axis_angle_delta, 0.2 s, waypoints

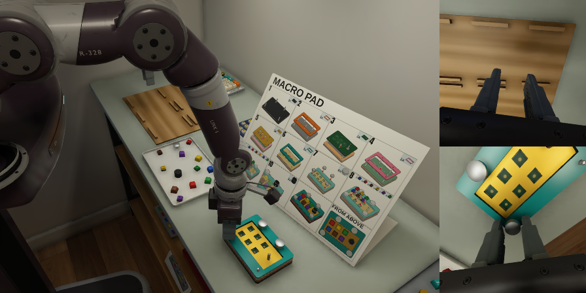R 469 -207 47, -1 0 -100, -33 -94 0, 28. L 365 441 120, -1 -1 -100, -15 99 0, 36. Base. Camera 321 -674 683, 20 75 -63, 96 -27 -1

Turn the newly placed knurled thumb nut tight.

right position: 0.1 0.0 -0.1; rotation: 0.00 0.00 -1.00 18.5; gripper: 1.7
left position: 0.0 0.0 0.0
base: 0.0 0.0 0.0
